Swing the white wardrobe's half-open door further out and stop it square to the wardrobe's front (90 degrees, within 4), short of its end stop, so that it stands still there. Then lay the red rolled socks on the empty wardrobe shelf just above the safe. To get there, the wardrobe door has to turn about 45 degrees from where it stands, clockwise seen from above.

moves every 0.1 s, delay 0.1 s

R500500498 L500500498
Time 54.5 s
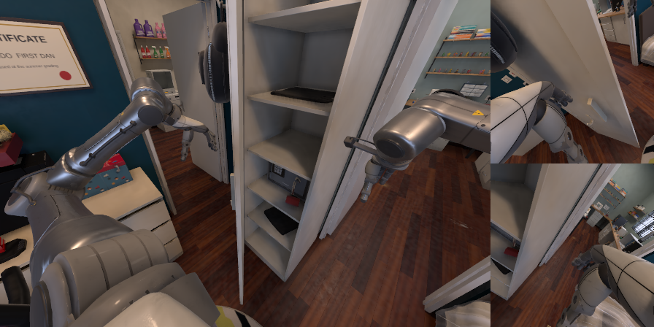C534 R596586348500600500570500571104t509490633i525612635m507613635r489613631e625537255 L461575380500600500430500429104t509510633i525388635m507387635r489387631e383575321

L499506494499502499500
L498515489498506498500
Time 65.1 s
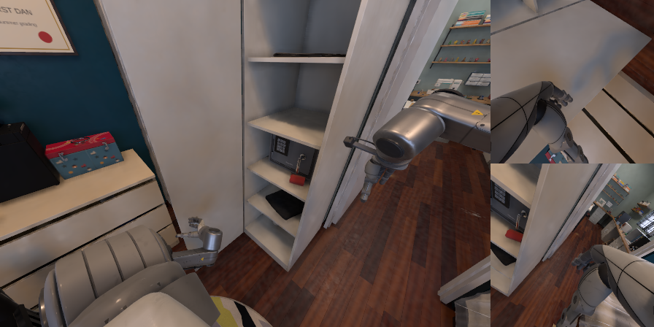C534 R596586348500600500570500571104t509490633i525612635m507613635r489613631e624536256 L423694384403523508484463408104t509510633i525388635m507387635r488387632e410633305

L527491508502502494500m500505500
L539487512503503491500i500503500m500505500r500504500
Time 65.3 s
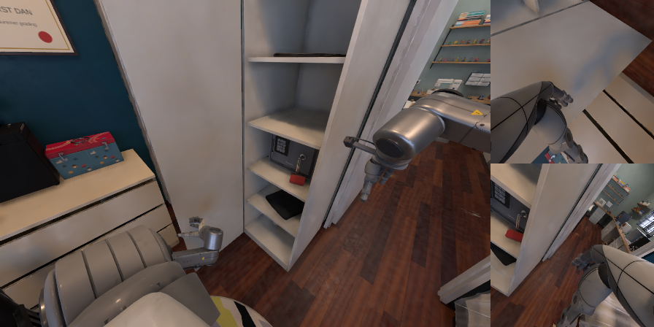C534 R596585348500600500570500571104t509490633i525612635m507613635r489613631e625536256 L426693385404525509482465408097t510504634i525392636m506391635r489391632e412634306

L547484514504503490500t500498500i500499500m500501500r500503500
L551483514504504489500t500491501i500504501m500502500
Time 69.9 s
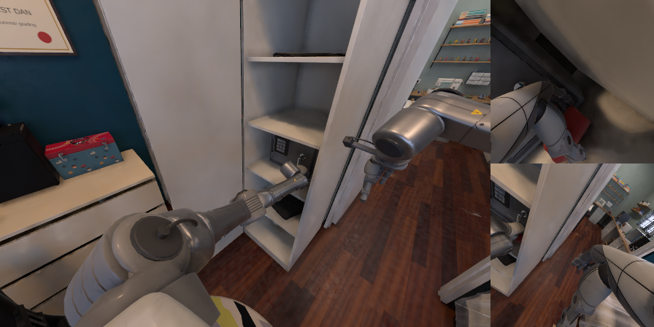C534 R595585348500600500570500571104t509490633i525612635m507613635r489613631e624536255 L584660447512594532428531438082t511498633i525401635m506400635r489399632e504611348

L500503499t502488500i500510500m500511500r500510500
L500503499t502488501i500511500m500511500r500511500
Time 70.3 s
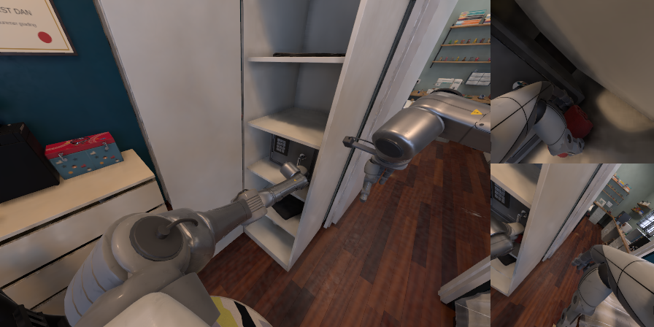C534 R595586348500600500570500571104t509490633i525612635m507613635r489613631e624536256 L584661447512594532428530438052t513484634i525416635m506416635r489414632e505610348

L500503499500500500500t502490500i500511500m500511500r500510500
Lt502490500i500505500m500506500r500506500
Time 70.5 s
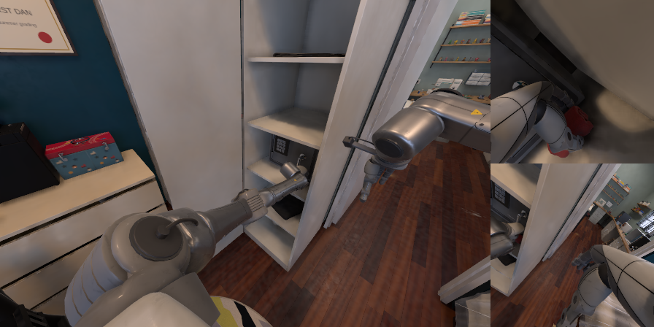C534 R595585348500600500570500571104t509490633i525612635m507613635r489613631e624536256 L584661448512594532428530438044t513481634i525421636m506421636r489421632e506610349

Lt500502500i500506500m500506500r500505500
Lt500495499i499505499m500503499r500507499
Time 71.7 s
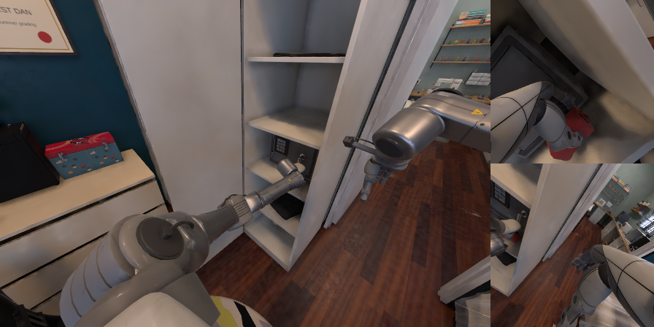C534 R595585348500600500570500571104t509490633i525612635m507613635r489613631e624536255 L578653442512594532428530438032t514477634i525429635m507428635r489430632e493618348

Lt501494499
Lt501493499i500503500
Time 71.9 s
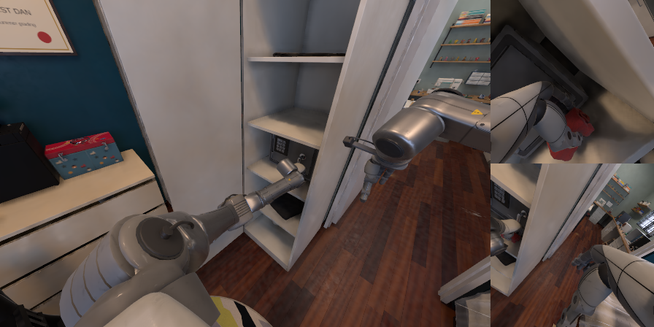C534 R595586348500600500570500571104t509490633i525612635m507613635r489613631e624536255 L578654442512594532428530438033t514478634i525429635m507428635r489431632e493617348

L499498498t501491499
L499498498
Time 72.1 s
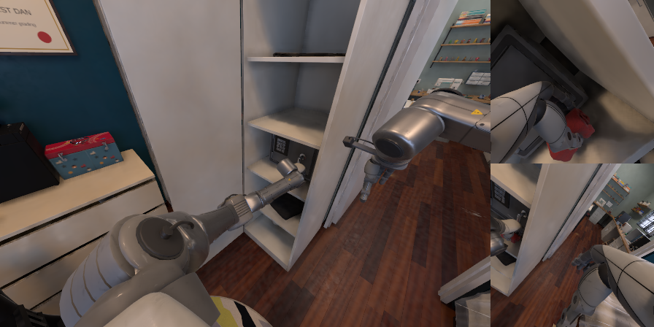C534 R595585348500600500570500571104t509490633i525612635m507613635r489613631e624536255 L578653442512594532428530438036t514480634i525428636m507428635r489431632e493617348

Lt501490499
Lt501490499
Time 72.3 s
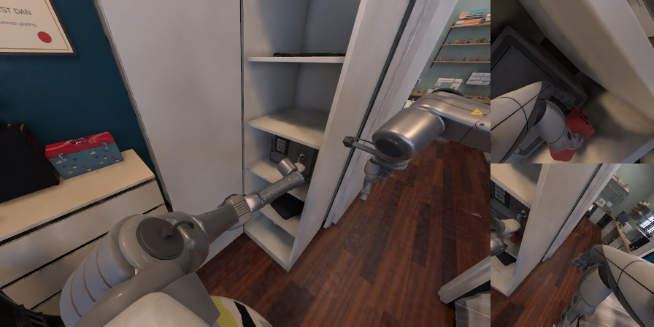C534 R595586348500600500570500571104t509490633i525612635m507613635r489613631e624536255 L578653442512594532428530438036t514480635i525428636m507428635r489431632e492618348

Lt501490499
Lt501490499
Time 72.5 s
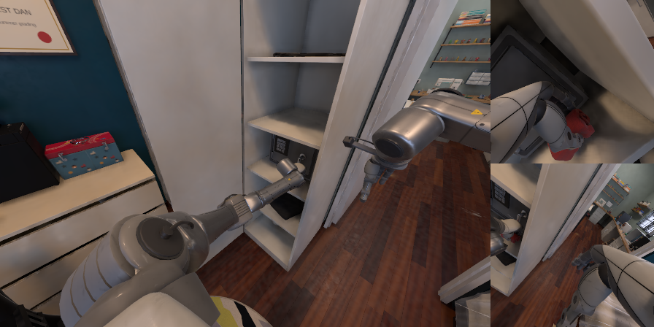C534 R595586348500600500570500571104t509490633i525612635m507613635r489613631e624536255 L578653442512594532428530438036t513480635i525428636m507428635r489431632e492618348

hold
hold
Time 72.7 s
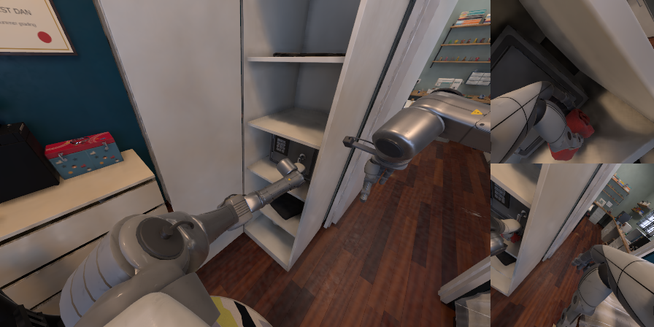C534 R595586348500600500570500571104t509490633i525612635m507613635r489613631e624536255 L578653442512594532428530438036t513480635i525428636m507428635r489431632e492618348

hold
hold
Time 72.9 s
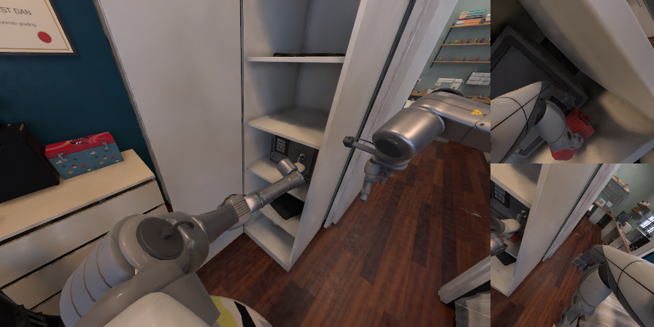C534 R595586348500600500570500571104t509490633i525612635m507613635r489613631e624536255 L578653442512594532428530438036t513480635i525428636m507428635r489431632e492618348

hold
hold
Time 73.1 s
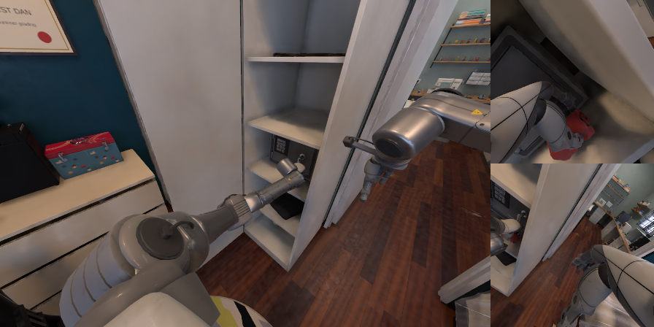C534 R595586348500600500570500571104t509490633i525612635m507613635r489613631e624536255 L578653442512594532428530438036t513480635i525428636m507428635r489431632e492618348

hold
hold
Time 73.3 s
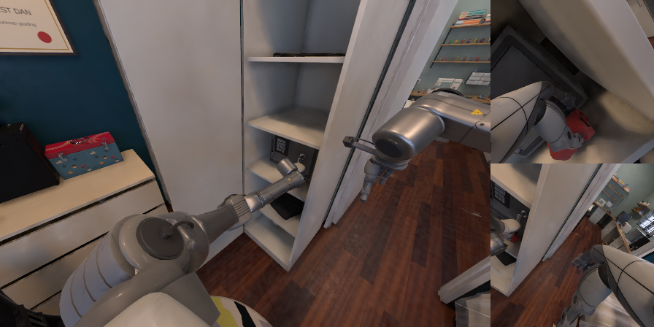C534 R595586348500600500570500571104t509490633i525612635m507613635r489613631e624536255 L578653442512594532428530438036t513480635i525428636m507428635r489431632e492618348

L492492493501500501500
L484484488
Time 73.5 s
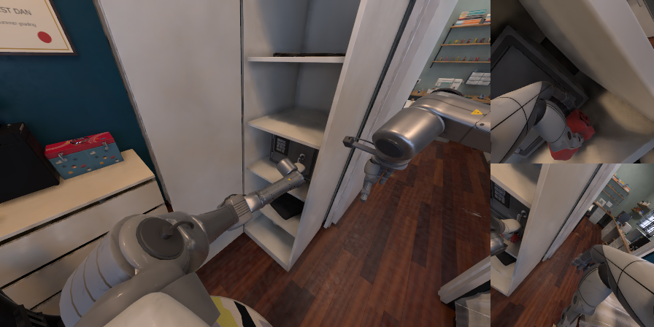C534 R595586348500600500570500571104t509490633i525612635m507613635r489613631e624536255 L578653442512594532428530438036t514480635i525428636m507428635r489431632e491618348

L474475483501499501500r500503499
L469468479t501489499i499505499
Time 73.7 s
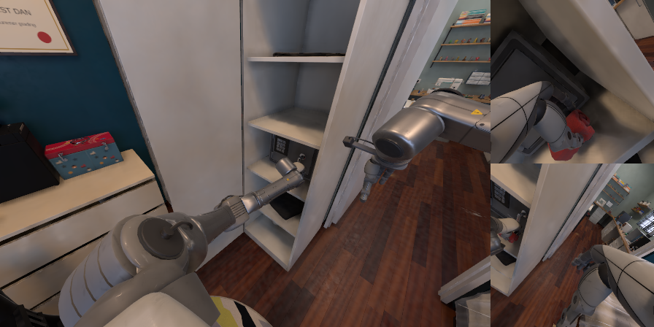C534 R595586348500600500570500571104t509490633i525612635m507613635r489613631e624536255 L574649439511594533428530438036t514480635i525428636m507428635r489431632e484621347

L467463477501499501500t501489498m499504499
L468461478t501488498
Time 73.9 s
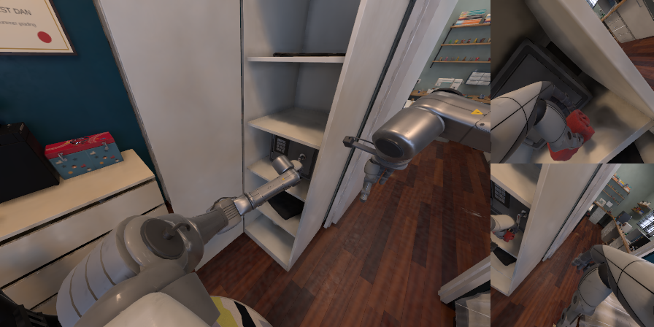C534 R595585348500600500570500571104t509490633i525612635m507613635r489613631e624536255 L568642435511593534428531438035t514479635i525428636m507428635r489431632e477623347

L469459480501499501500t501487498i500506499r500504500e470495507
L471457482t501487498i500506498m500504499
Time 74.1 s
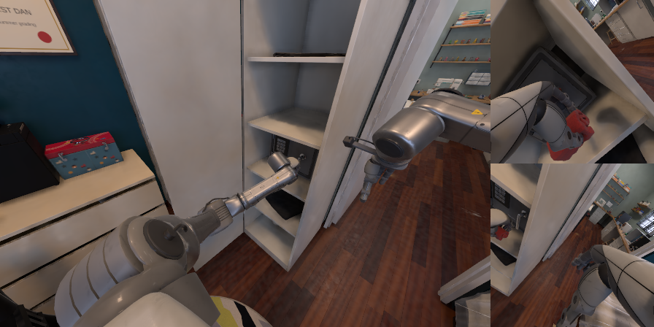C534 R595585348500600500570500571104t509490633i525612635m507613635r489613631e624536255 L561634431510593535428531438034t514478635i524429636m506429635r489431632e470623348

L474453484t501487498
L478451486500499501500t501487497
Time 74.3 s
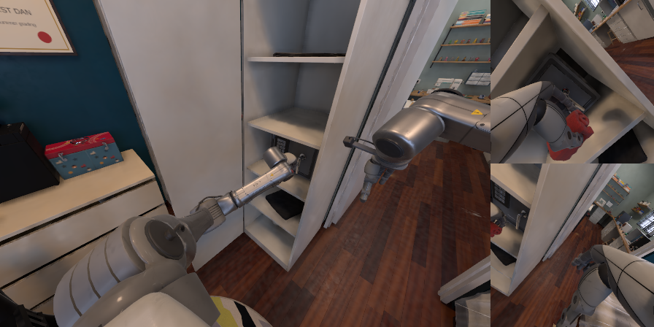C534 R595586348500600500570500571104t509490633i525612635m507613635r489613631e624536255 L555625427510593536429532437033t514478635i525430635m506429635r488432633e465621349

L482448489t501487498
L485447492t501488498
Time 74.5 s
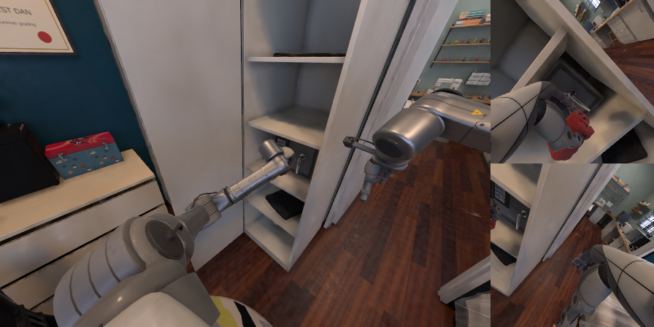C534 R595586348500600500570500571104t509490633i525612635m507613635r489613631e624536255 L551614425509593536429532437032t514477634i525430635m506429635r488432633e463618352

L490445496500500500500t501488498
L494444499t501488498
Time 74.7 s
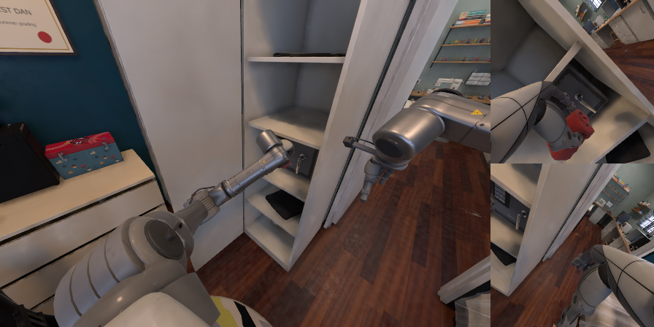C534 R595586348500600500570500571104t509490633i525612635m507613635r489613631e624536255 L548604423509593536429532437032t514478634i525430635m506429635r488432633e462613355

L498444504t501488498
L501446509t501489498
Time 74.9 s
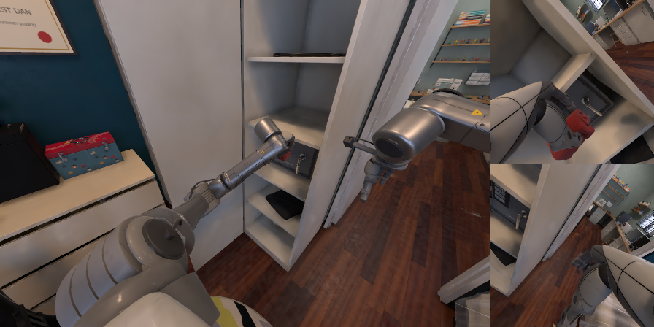C534 R595586348500600500570500571104t509490633i525612635m507613635r489613631e624536255 L548595424509593537429532437032t514478634i525430635m506429635r489432633e463610357

L505449516t501492499i500503500m500503500
L509453523m500502500
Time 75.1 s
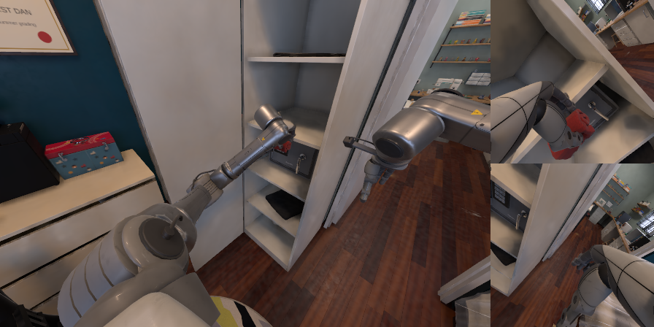C534 R595586348500600500570500571104t509490633i525612635m507613635r489613631e624536255 L548581427509593536429532437032t514478634i525430635m506429635r489432633e468599363

L514462532500500499500t501492499
L518472539t501490499i499505499m500504499
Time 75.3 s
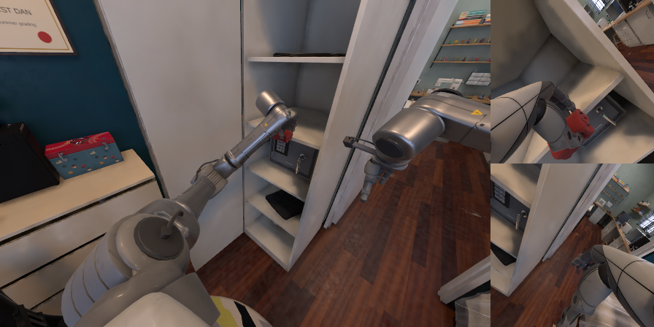C534 R595586348500600500570500571104t509490633i525612635m507613635r489613631e624536255 L550572432509593536429531437035t514479635i525428636m507428636r489432633e473590366

L521484544500500499500t501489498
L523494547500501498500t501488498i499506498
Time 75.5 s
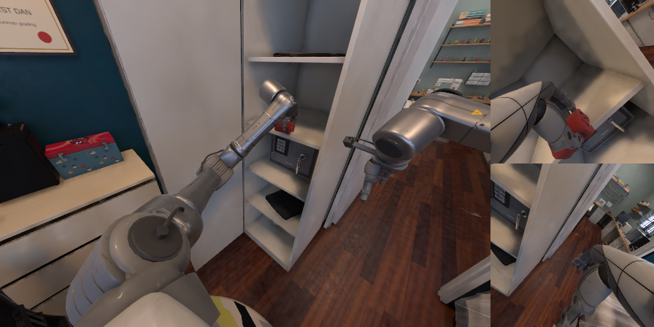C534 R595586348500600500570500571104t509490633i525612635m507613635r489613631e624536255 L553568439509593535429531437035t514479635i525428636m507429636r489432633e476587367

L523503547t501486498m500504498
L522510545t501486498i500506498
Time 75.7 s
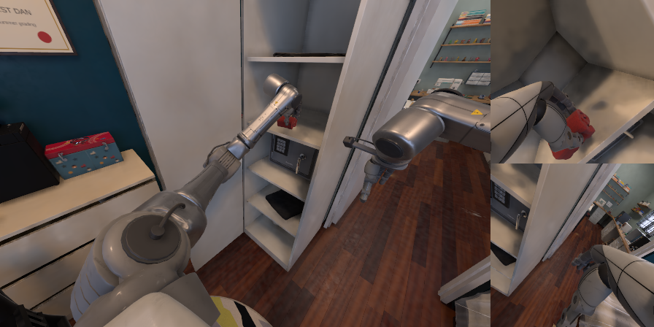C534 R595586348500600500570500571104t509490633i525612635m507613635r489613631e624536255 L559566452511594533429531437033t514479635i525429636m507429636r489432633e487576368

L518517536501500499500t501486498
L513521524t501487498
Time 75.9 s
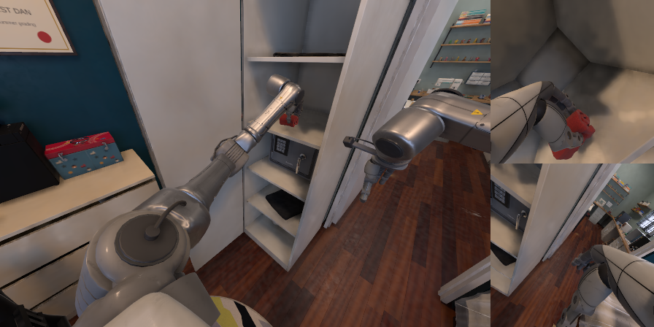C534 R595586348500600500570500571104t509490633i525612635m507613635r489613631e624536255 L562568459511594533429530437032t514478635i525430635m507430636r489432633e490573368

L506521513t501487498
L503518505t501487498
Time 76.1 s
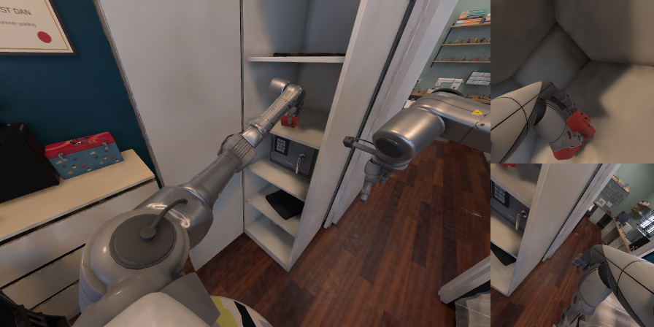C534 R595586348500600500570500571104t509490633i525612635m507613635r489613631e624536255 L565573466511594532429530437032t514478635i525430635m507429635r489432633e496569367

L501512500t501489498
Lt501491499i499503500m500503500
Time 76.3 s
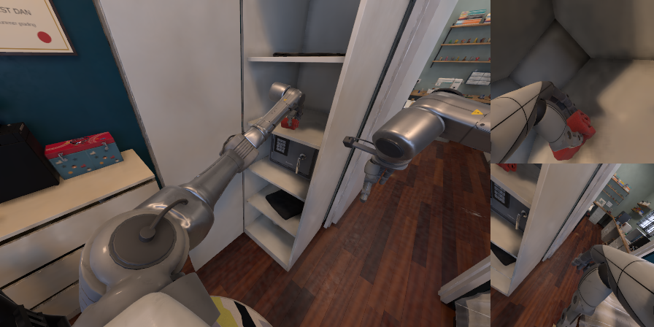C534 R595586348500600500570500571104t509490633i525612635m507613635r489613631e624536255 L566576467512594533429531437032t514478635i525430635m507429635r489432633e496570367

Lt501492499
Lr500504499
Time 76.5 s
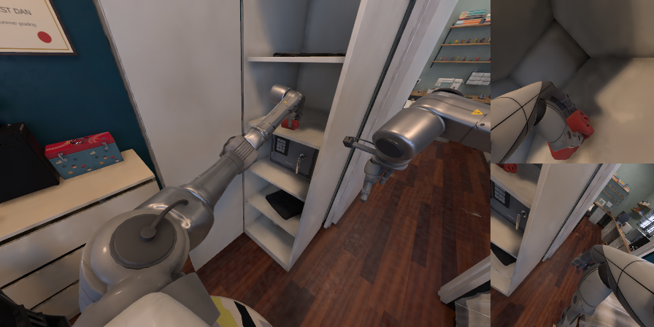C534 R595586348500600500570500571104t509490633i525612635m507613635r489613631e624536255 L566576467512593534429532437033t514478635i525429636m507429636r489432633e496570367

Lt501489498i500506498m500504498
Lt501488498i500507498
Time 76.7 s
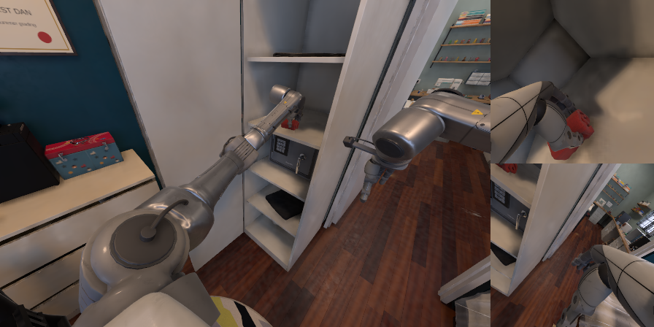C534 R595586348500600500570500571104t509490633i525612635m507613635r489613631e624536255 L566576467512593534429532437034t514478635i525428636m507429636r488433633e496571367

Lt501487498m499505498
Lt501487498i499506499
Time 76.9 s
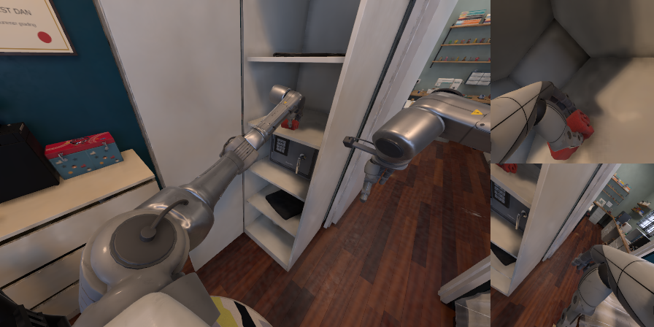C534 R595586348500600500570500571104t509490633i525612635m507613635r489613631e624536255 L566576467512593534429532437032t514478635i525430636m507429636r488433633e496571367

Lt500493499i499500500m500498500r500497500
Lt498509500i500483501m500482501r500483501
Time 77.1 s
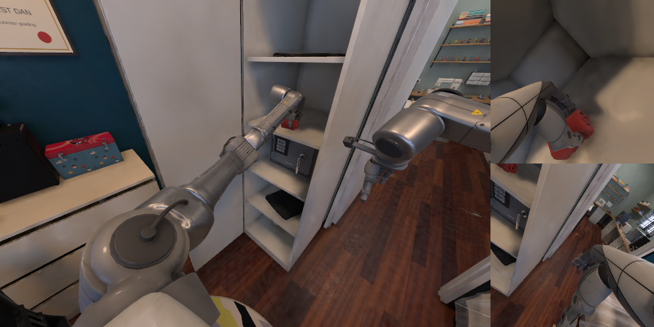C534 R595586348500600500570500571104t509490633i525612635m507613635r489613631e624536255 L566576467511593534429532437032t514477635i525429636m506430636r488433633e496571367

Lt496521499i500471500m500472500r500469500
Lt497522499i500473499r500474499
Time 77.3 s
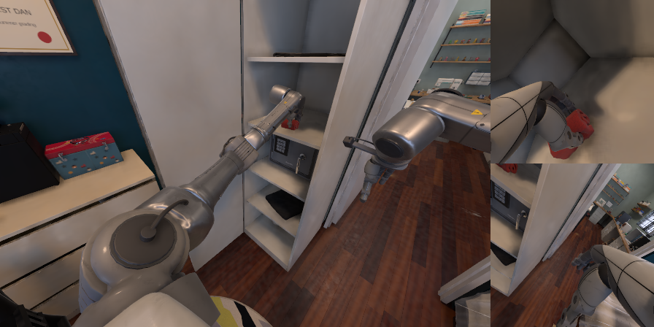C534 R595586348500600500570500571104t509490633i525612635m507613635r489613631e624536255 L566577467511593534429531437042t513481635i525422637m507422637r488426633e496571367

L499500498t497517498i500482498m500483498
Lt499506499i500494499m500492499r500491498
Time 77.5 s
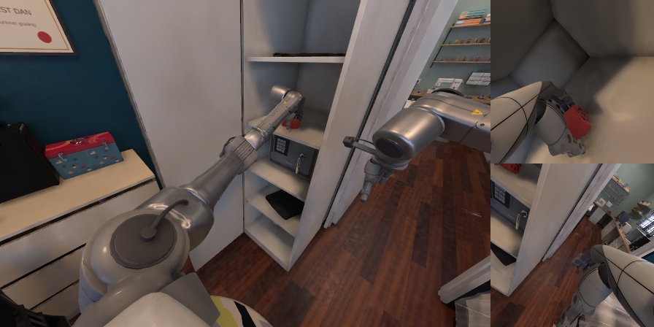C534 R595586348500600500570500571104t509490633i525612635m507613635r489613631e624536255 L566577467511593534429531437083t510499634i525399636m506402636r488402633e496571367

Lt500501500m500496500
Li500501500r500497499
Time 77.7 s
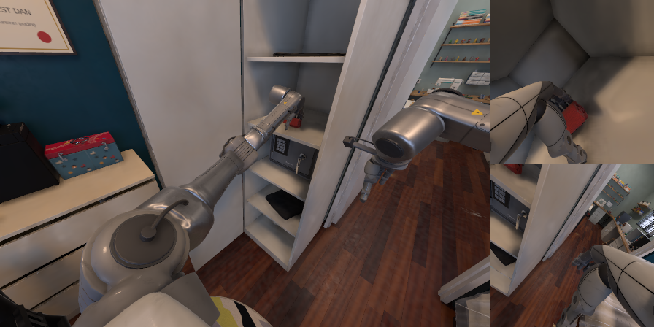C534 R595586348500600500570500571104t509490633i525612635m507613635r489613631e624536255 L566577467512593534429531437091t510502633i525395635m506396635r488397632e496571367

Li500501500
hold
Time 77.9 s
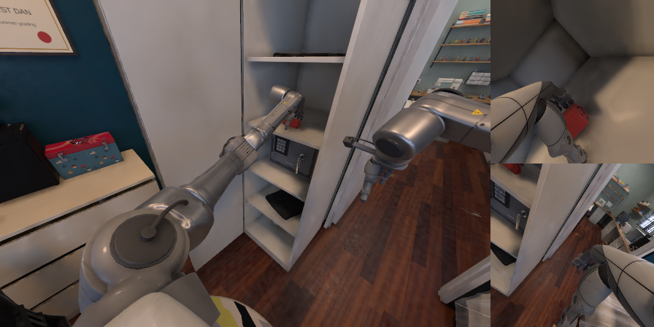C534 R595586348500600500570500571104t509490633i525612635m507613635r489613631e624536255 L566577467512593534429532437090t510502634i525396635m506396636r488396631e496571367

hold
hold
